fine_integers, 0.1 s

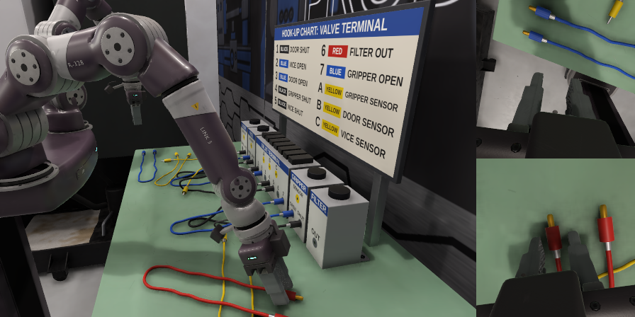R 530 -426 18, 34 -22 -91, -55 -84 -1, 30. L 246 425 164, 0 2 -100, 18 -98 -1, 30. Base. Camera 345 -841 448, 23 91 -35, 97 -25 -1
52973,-42599,1809,28430,-8505,6054,2974,24586,42486,16379,-31145,-2757,-20,2973,0,0,0

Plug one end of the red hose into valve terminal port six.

52970,-42640,1616,28411,-8498,6117,2974,24558,42508,16371,-31147,-2755,-20,2972,-2,3,0
